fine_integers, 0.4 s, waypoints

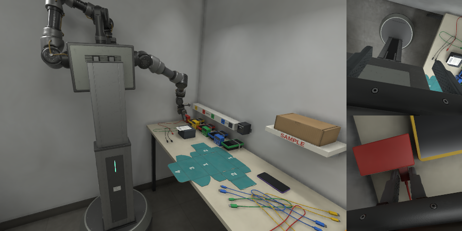R 314 -741 42, 0 -31 -95, -100 -1 0, 19. L 260 -59 639, 0 0 -100, 0 -100 0, 110. Base. Camera -1176 73 653, 86 -40 -32, -41 -91 3
31415,-74106,4202,20558,-20453,3292,1889,25999,-5892,63930,-31398,-4,12,11000,0,0,0

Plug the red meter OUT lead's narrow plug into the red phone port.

31465,-73381,5358,20588,-20471,3269,2973,26019,-5806,63928,-31407,-1,16,11000,-3,-1,0
